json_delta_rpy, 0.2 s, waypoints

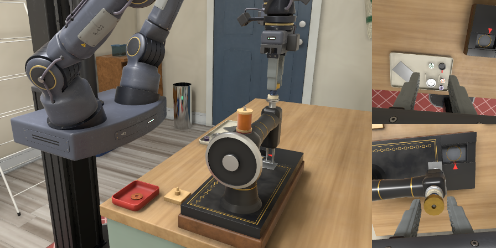R 613 -9 272, 0 -1 -100, 0 100 -1, 36. L 532 241 321, 0 0 -100, 0 -100 0, 40. Base. Camera 814 -787 434, -47 82 -32, 87 49 -1

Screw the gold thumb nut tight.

{"right": {"position": {"x": -1.4, "y": 0.2, "z": -1.2}, "rotation": {"roll": 0.4, "pitch": 0.1, "yaw": 0.0}, "grip": 0.29}, "left": {"position": {"x": 0.1, "y": -0.1, "z": 0.0}}}
